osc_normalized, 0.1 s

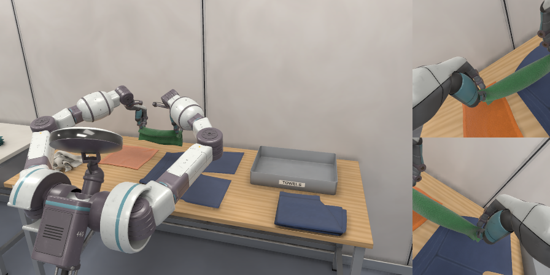R 979 -4 1021, 0 0 -100, 100 0 0, 5, tips 22 47 152, 30 71 153, 6 74 154. L 980 231 1023, 0 -1 -100, -100 0 0, 4, tips 23 -48 151, 30 -72 153, 6 -73 153. Base. Camera -794 -772 1799, 87 29 -40, 31 -95 -2

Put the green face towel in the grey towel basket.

[0.000, 0.000, 0.000, 0.000, 0.000, 0.000, 1.00, 0.000, 0.000, 0.000, 0.000, 0.000, 0.000, 0.000, 0.000, 0.000, 0.000, 0.000, 0.000, 0.000, 0.000, 0.000, 1.00, 0.000, 0.000, 0.000, 0.000, 0.000, 0.000, 0.000, 0.000, 0.000, 0.024, -0.104, 0.000]
